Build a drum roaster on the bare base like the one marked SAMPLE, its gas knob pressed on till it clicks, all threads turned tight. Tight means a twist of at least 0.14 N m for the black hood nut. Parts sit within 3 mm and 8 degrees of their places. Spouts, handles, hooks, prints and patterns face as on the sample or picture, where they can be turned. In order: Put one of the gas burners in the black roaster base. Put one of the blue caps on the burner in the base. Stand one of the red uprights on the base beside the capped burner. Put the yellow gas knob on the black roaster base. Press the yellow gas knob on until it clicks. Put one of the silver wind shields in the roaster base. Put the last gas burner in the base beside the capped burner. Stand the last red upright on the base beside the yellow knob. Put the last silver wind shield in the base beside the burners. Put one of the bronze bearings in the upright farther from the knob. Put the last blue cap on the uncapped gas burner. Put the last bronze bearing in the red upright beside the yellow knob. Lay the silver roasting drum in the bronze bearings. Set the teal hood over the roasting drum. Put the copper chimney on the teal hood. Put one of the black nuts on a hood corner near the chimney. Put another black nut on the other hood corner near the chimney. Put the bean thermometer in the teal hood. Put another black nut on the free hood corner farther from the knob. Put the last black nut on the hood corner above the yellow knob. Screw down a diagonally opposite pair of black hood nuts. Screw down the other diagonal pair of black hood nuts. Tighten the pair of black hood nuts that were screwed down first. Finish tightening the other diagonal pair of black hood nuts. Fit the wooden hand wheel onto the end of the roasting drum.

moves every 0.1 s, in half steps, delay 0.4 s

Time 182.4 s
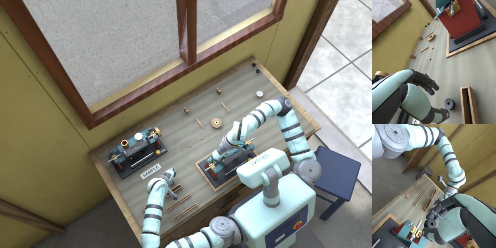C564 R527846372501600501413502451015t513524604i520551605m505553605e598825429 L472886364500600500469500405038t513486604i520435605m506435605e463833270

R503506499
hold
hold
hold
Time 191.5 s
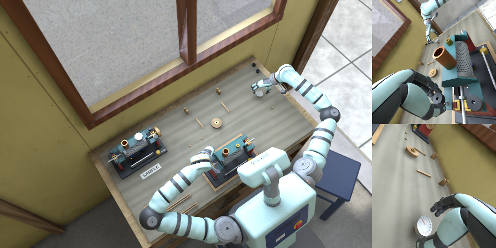C564 R591886485500600499401500516054t512506604i520572605m505572605e663851430 L517858381500600500469500405014t512475604i521447605m505449605e459827308

R499508497t500501500i500499500m500499500 L501508498
R501508498t500505500i500497500m500497500 L501508498
R501508498t500498500i500499500m501500500 L499508497
R499504497 L499506497
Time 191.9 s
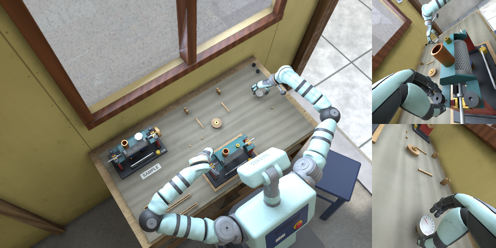C564 R591888485500600499401500516047t512510604i520569605m505570605e663852430 L517860381501600501469501405014t512475604i521447605m505449605e458828306

Ri500501500
hold
hold
Rt500505500i500495500m499495500 Lt501495499i499503499m500503499
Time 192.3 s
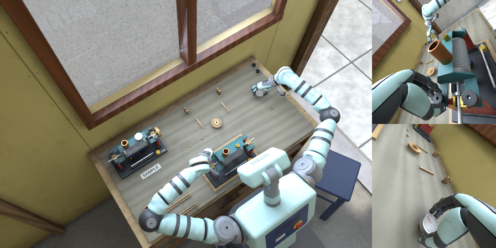C564 R591890485500600499401500516041t513513604i520567605m505567605e663853430 L517863381501600501469501405014t513475604i521447605m505449605e458829306

Lt500499500i500501500m500501500
Ri500495500m500495500 Lt500501500i500499500m500499500
Rt500504500i500495500m500495500 Lt500502500i500498500m500498500
Rt500504500i500495500m500495500 Lt500502500i500497500m500497500
Rt500504500i500495500m500495500 Lt500503500i500497500m500497500
Rt500502500i500499500m500499500 Lt500505500i500494500m500493500
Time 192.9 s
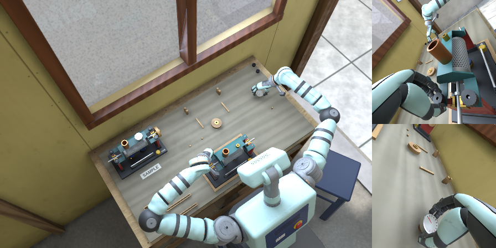C564 R591890485500600499401500516038t513514604i520564605m505564605e663853430 L517863381501600501469501405015t513476604i521447606m505449606e458829306

Rt501508498i499498499m500497498 Lt500503500i499496500
Rt501513497i499495499m500495498 Lt500502500
Rt501514497i499494499m500494498
R501490498t501514497i499492498m500493498 L502492497
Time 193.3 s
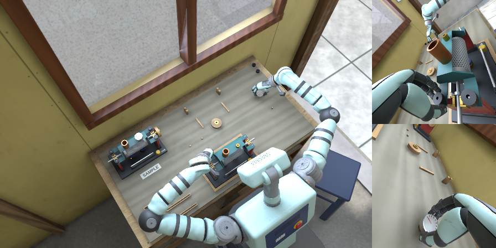C564 R591890485500600500401500516031t512516605i520560606m505560606e663853430 L517863381501600500469501405021t513478604i521443606m505446606e458829306

R499476497 L502484497
R500458496 L498472496
R501440494 L494460494
R495422488 L481464484m501500500
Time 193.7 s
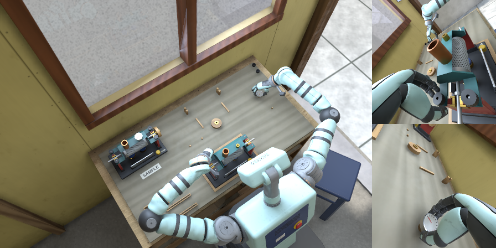C564 R591890485500600499401500516030t513518604i520560605m505560605e663853430 L517863381501600500469501405028t513481604i520440606m505440606e458829306

R490406478 L462480471
R485404463 L443496459
R477408445 L434508454
R469422431 L432514453
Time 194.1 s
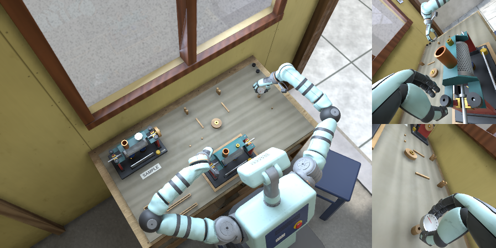C564 R591880485500600500401500516030t513518604i520560605m505560605e663850430 L516857380501600501469501405028t513481604i520440606m505440606e458827305

R465436421 L432518453499500502500
R463446413500500500500 L434520454
R460456409 L434520454
R460462407 L436520455499500502500
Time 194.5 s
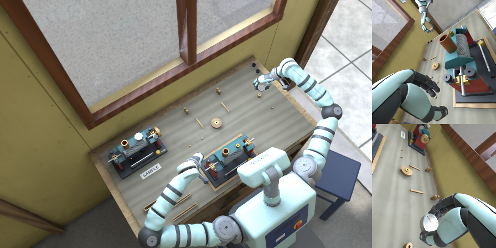C564 R587861476500600500401500516030t513518604i520560605m506560605e662843430 L503857372501600501469501405029t513481604i520440606m506440606e458829290

R459466404 L441520458
R457472403 L450518463
R457476403 L458514468
R456478405 L469510477e508506486
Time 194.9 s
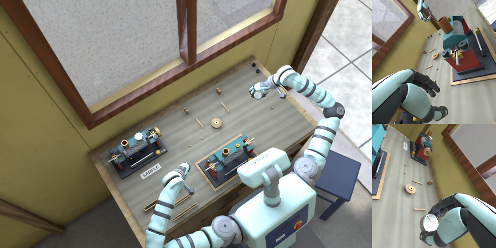C564 R578850457501600501401500516030t513518604i520560605m506560605e662838429 L489862362501600501469501405029t513481604i520440606m506440606e463829271

R457478403 L479506485
R457482403 L487502490499500502500
R458484401
R458486401 L500498496
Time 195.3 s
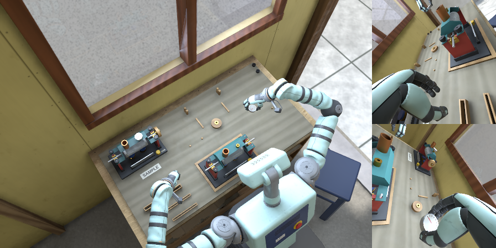C564 R569845436500600501401500517030t513518604i520560605m506560605e658834430 L478866355501600500469501405029t513481604i520440606m506440606e469828261

R457490403
R461502412
R471514427
R482522452
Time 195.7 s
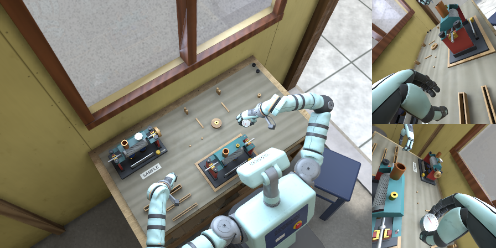C564 R559841415501600501401500516030t513518604i520560605m506560605e647829433 L475867353500600500469500405029t513481604i520440606m506440606e470828259

R493524477
R501520494
R503510499
hold
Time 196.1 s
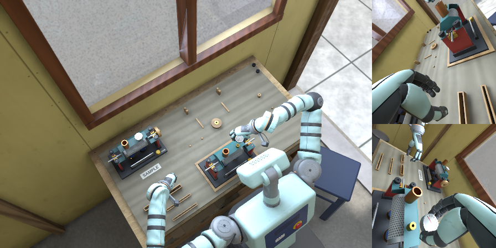C564 R551843397501600501401500516030t513518604i520560605m506560605e633823433 L475867353500600500469500405029t513481604i520440606m506440606e470828259

L503496499
hold
hold
hold
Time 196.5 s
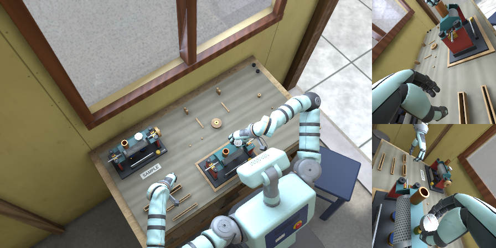C564 R550847396500600500401500516030t513518604i520560605m506560605e631824434 L475867353500600500469500405029t513481604i520440606m506440606e470828259

hold
R504498500 L504496500
Rt500514497i500494499
R504498500
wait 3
R504502498499502502500
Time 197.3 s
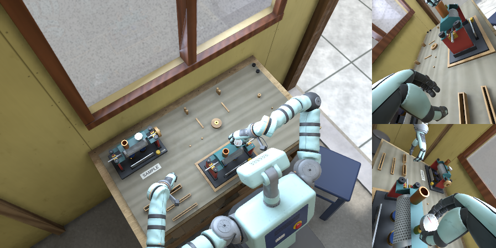C564 R551847396500600500401500516029t513518604i520560605m506560605e632824434 L475867353500600500469500405029t513481604i520440606m506440606e470828259

R505506499497504501500
R505508499
R504508498
R503508499
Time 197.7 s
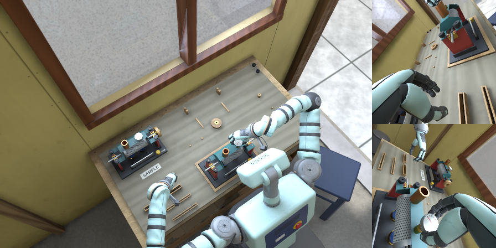C564 R551847396500600500401500516029t512518604i521560605m506560605e632824434 L475867353500600500469500405029t513481604i520440606m506440606e470828259

R503508499
R503508499
R501508498
R501506498
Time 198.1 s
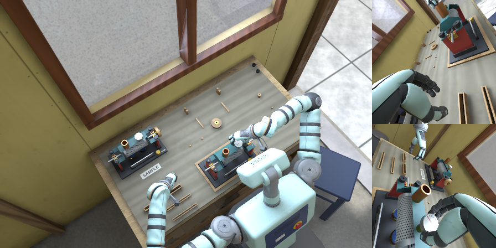C564 R551850396500600499402500518029t512518604i521560605m506560605e633825434 L475867353500600500469500405029t513481604i520440606m506440606e470828259

hold
Rt502513497i499493499
hold
hold
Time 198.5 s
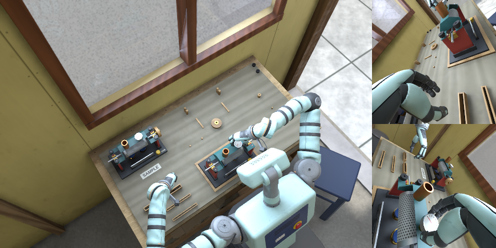C564 R551852396500600499402500518029t512518604i521560605m506560605e633826435 L475867353500600500469500405029t513481604i520440606m506440606e470828259

Rt501508499i499496499m500496499
Rt500501500i500499500m500499500
Rt500499500i500501500m500501500
Rt500499500i500502500m500502500
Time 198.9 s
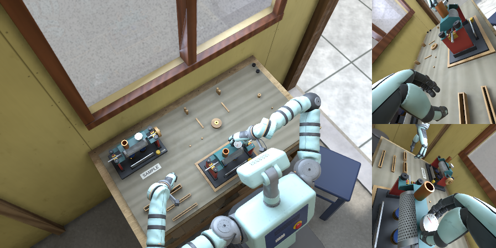C564 R551853396500600499402500518029t512518604i521560605m506560605e633827435 L475867353500600500469500405029t513481604i520440606m506440606e470828259

Rt500499500i500503500m500503500
Rt500498500i500503500m500503500
Rt500495500i500505500m500505500
Rt500496500
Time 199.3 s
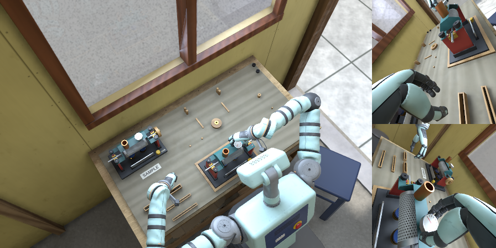C564 R551853396500600499402500518032t512516604i521560606m506561605e633827435 L475867353500600500469500405029t513481604i520440606m506440606e470828259

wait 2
R503492499
R503478499
R506464506
R510452518
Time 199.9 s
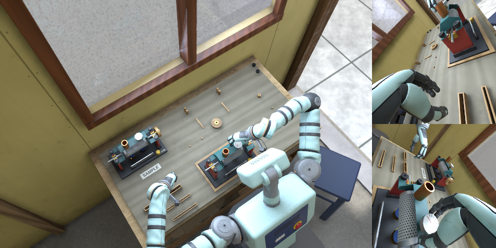C564 R551853396500600499402500518042t512512604i521566605m506567605e633827435 L475867353500600500469500405029t513481604i520440606m506440606e470828259

R518452541500506500500
R526466574500514500500
R533482594502520501500i499501500
R536494600502524501500
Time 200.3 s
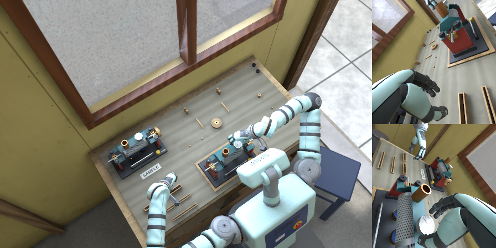C564 R551849396500600499402500518043t512511604i521566605m506567605e633825434 L475867353500600500469500405029t513481604i520440606m506440606e470828259

R538498601500526500500
R535502602501526498500
R535506602503524499500
R535508602503524499500
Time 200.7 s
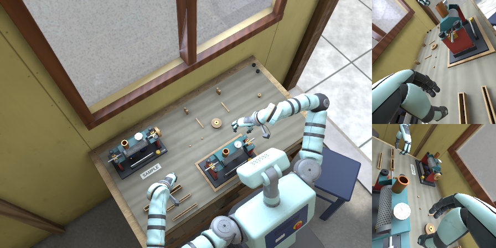C564 R556841411500600499404500527043t512511604i520567605m506567605e642825432 L475867353500600500469500405029t513481604i520440606m506440606e470828259

R535510602503526499500
R536510600501526498500
R535512599500526500500
R534514601503526499500
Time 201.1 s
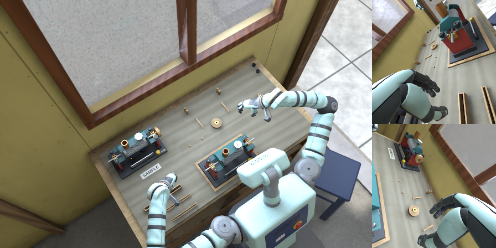C564 R564842434499600499410500544043t512511604i520567605m506567605e652829431 L475867353500600500469500405029t513481604i520440606m506440606e470828259

R535516602503526499500
R535516599503526499500
R535518599503526499500
R532522600503526499500
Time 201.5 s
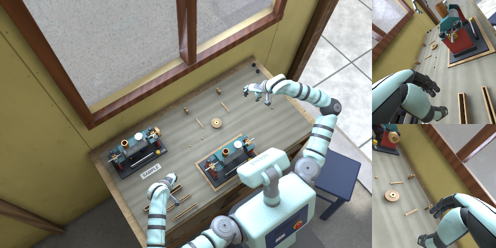C564 R571845456500600498421501561043t512511604i520567605m506567605e656832430 L475867353500600500469500405029t513481604i520440606m506440606e470828259

R532524600503526499500
R533528598503526499500
R532532595503526499500
R530538594503526499500
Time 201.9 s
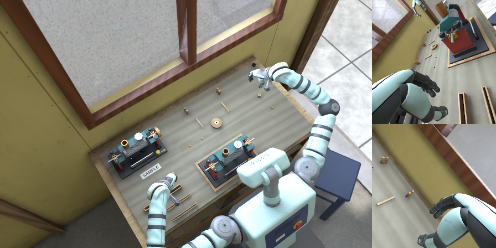C564 R579849479500600499434501575043t512511604i520567605m506567605e655834431 L475867353500600500469500405029t513481604i520440606m506440606e470828259

R529546589503526499500 L501498498
R526556582503526499500
R524568574503524499500
R518580560503518499500
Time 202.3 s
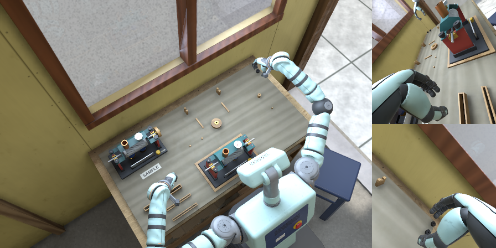C564 R586856501500600499449501586043t512511604i520567605m506567605e649838434 L475867353500600500469500405029t513481604i520440606m506440606e470828259

R512584539504512500500
R507578520
R504564509503502499500e492526502
R502544501
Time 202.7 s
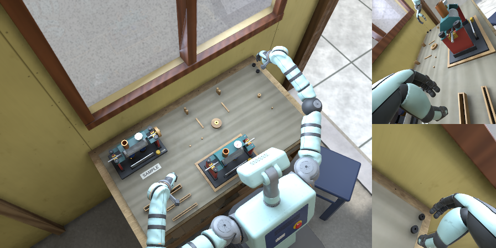C564 R592868520500600498467502594043t512511604i520567605m506567605e639843438 L475867353500600500469500405029t513481604i520440606m506440606e470828259

R499526497
R499512497
R499502497
hold
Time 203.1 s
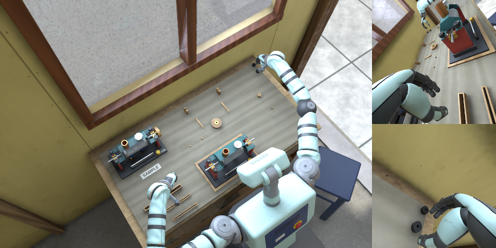C564 R594885526500600500472500596043t512511604i520567605m506567605e636850439 L476867353500600500469500405029t513481604i520440606m506440606e470828259

hold
hold
hold
R500496496
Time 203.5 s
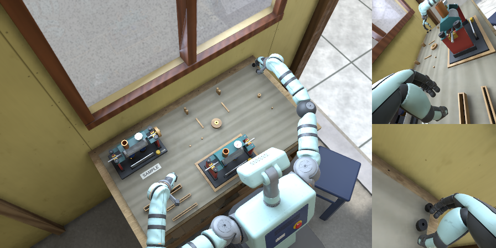C564 R594890526500600500472500596043t512511604i520567605m506567605e636852439 L475867353500600500469500405029t513481604i520440606m506440606e470828259

R500496493
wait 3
R499498497t501505500i500495500m500495500
R499502497
R500506496t500505500i500495500m500495500
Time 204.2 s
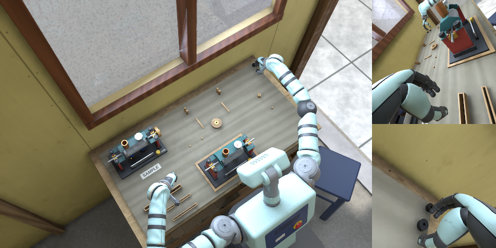C564 R594889526500600500472500596043t512511604i520567605m506567605e637852439 L475867353500600500469500405029t513481604i520440606m506440606e470828259

R500508496t500501500i500499500m500499500
R501508498t500505499i500497499m500497499
R499508497500498500500t500501500i500498500m500499500
R500508496t500502500m500498500
R500508496t500506499i500496499m500496499
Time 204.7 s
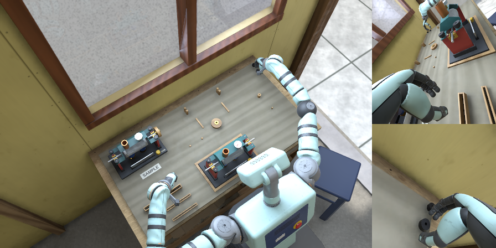C564 R594891526500600500472500596034t513515604i520562605m506562605e637852439 L475867353500600500469500405029t513481604i520440606m506440606e470828259

R500504496t500502500i500499500m500499500
Rt500499500i500501500m500501500
R501498498t500497501
hold
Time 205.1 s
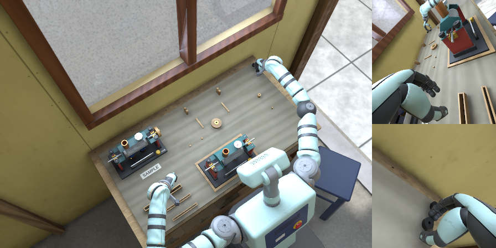C564 R593894526500600500471500596030t513518604i520561605m506560605e637853439 L475867353500600500469500405029t513481604i520440606m506440606e470828259

Rm499500500
Rt500506500i500496500m500495500
hold
R502496497t500506500i500495500
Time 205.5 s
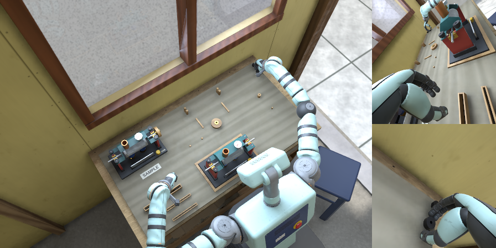C564 R593894526500600500471500596030t513518604i520561605m506560605e637854439 L475867353500600500469500405029t513481604i520440606m506440606e470828259

Rt500505500i500495500m500495500
Rt500504500i500495500m500495500
Rt500505500i500495500
Rt500503499i500499500m500500499
Rt501508498i500498499m500499499
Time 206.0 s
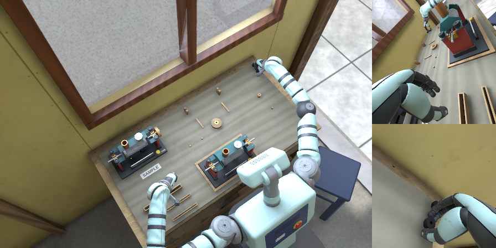C564 R593894526500600500471500596021t513523605i520557605m506556605e637854439 L475867353500600500469500405029t513481604i520440606m506440606e470828259

Rt501512496i499497498m499497498
Ri499495498m499495498
R502486497i499494498m499494498
R502472497i499493498m500494498
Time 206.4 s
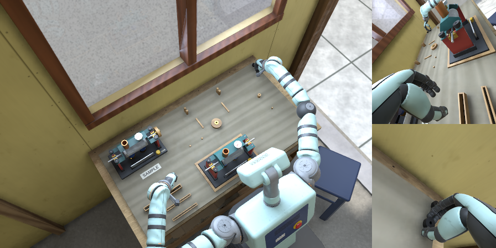C564 R593894526500600500471500596017t513524605i520554606m506553605e637854439 L475867353500600500469500405029t513481604i520440606m506440606e470828259

R500454493500498500500
R497436489500494500500
R495422476500486500500
R492414458500478500500
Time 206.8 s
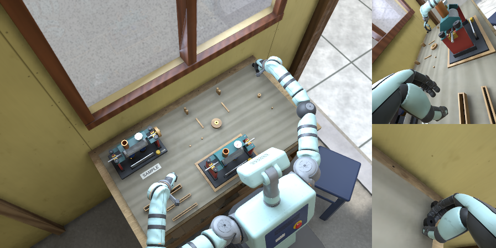C564 R593894526500600500471500596015t513527604i520555605m505554605e637854439 L475867353500600500469500405029t513481604i520440606m506440606e470828259

R487416439500472500500
R481426422499468502500
R477438410497468501500e545474482
R476450402498468499500
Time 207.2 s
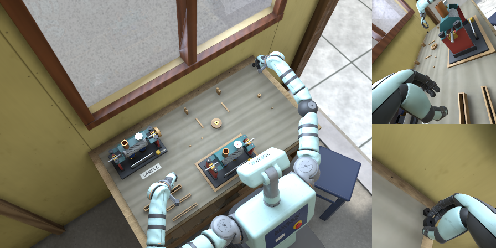C564 R593881523500600500466500594015t513526604i520554605m505553605e638849438 L475867353500600500469500405029t513481604i520440606m506440606e470828259

R475460400497468501500
R475466397497468501500
R474470394497468501500
R472474393497468501500
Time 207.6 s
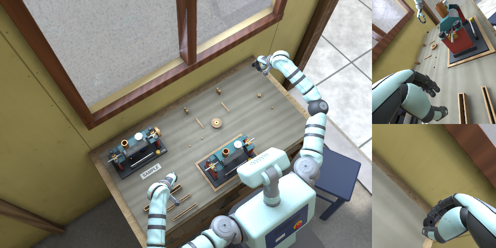C564 R588865508500600501446500584015t513526604i520554605m505553605e649842435 L476867353500600500469500405029t513481604i520440606m506440606e470828259

R471478395497466501500
R473478396497466501500
R474480394497468501500
R472482393497468501500
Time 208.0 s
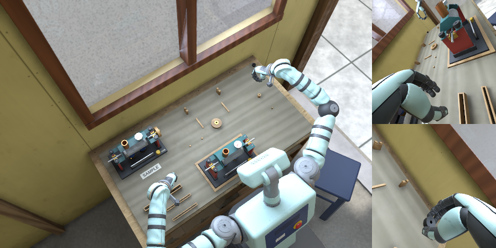C564 R583858486500600501427500569015t513526604i520554605m505553605e658839431 L475867353500600500469500405029t513481604i520440606m506440606e470828259

R472484393497468501500
R471486392497468501500
R472488390497468501500
R473490392497468501500
